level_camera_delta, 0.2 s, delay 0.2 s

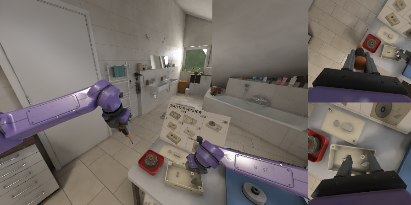R 198 501 363, -2 90 43, 100 1 2, 46. L -138 292 395, 9 92 38, 97 0 -23, 29. Base. Camera 589, 0 38 93, 100 0 0

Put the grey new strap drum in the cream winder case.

R616499460497526499500 L500500500500500500471 B500500500
